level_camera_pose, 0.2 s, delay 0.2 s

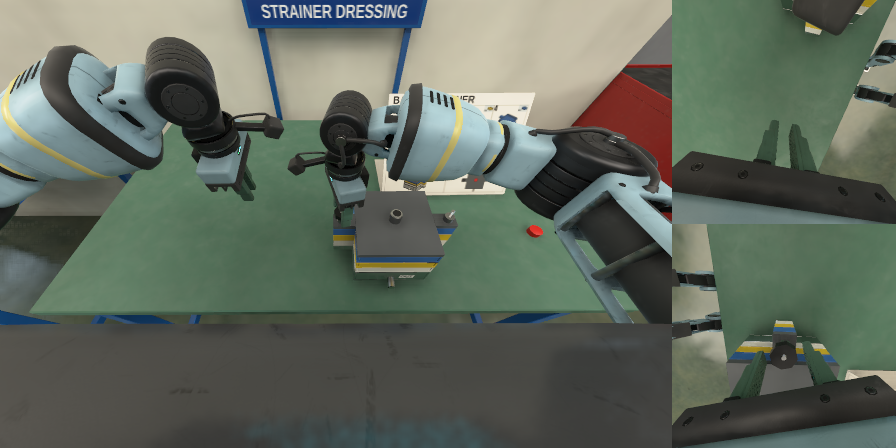R 13 392 315, -1 100 0, -27 -1 96, 51. L -175 323 314, 1 99 15, 1 15 -99, 16. Base. Head 0 54. Camera 568, 0 81 58, 100 0 0
R503598329499600500473499596051 L456581328501599515501515401016 B500500500 E500500

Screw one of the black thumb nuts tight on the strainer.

R503598329499600500473499596041
